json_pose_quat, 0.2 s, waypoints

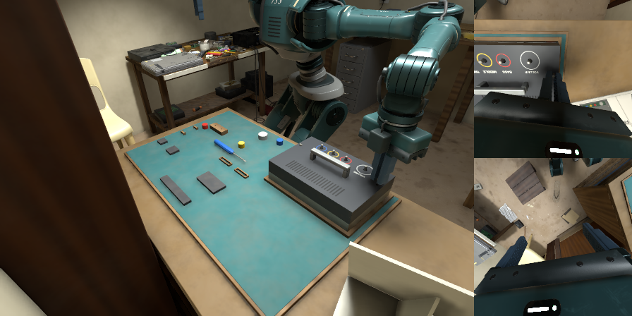R 357 -215 307, 0 0 -100, 0 100 0, 110. L 132 698 100, 1 0 -100, -20 98 0, 6. Base. Camera 501 1058 477, -16 -80 -58, -97 24 -6
{"right": {"position": [0.357, -0.215, 0.307], "rotation": [0.000, 0.000, 1.000, 0.000], "gripper": 0.110}, "left": {"position": [0.132, 0.698, 0.100], "rotation": [0.004, -0.101, 0.995, 0.001], "gripper": 0.006}, "base": [0.000, 0.000, 0.000]}

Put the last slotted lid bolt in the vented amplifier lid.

{"left": {"position": [0.134, 0.699, 0.095], "gripper": 0.000}}
